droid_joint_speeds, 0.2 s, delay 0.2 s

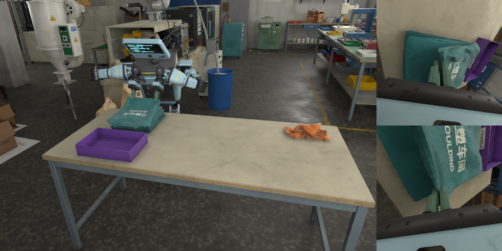R joints 136 33 -86 130 73 -101 14, 472 -117 141, 54 -9 -84, 82 -15 55, 6. L joints 119 28 -69 123 63 -101 165, 504 65 140, 53 -11 -84, 82 -16 55, 6. Torso joints 298. Base. Camera 2298 472 788, -90 -9 -43, -9 100 -3

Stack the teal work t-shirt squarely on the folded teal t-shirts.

[-0.12, -0.03, -0.07, 0.11, -0.03, 0.02, 0.16, 0.96, -0.10, 0.06, -0.10, 0.14, 0.00, 0.03, 0.11, 0.96, 0.014, 0.000, 0.000, 0.00]
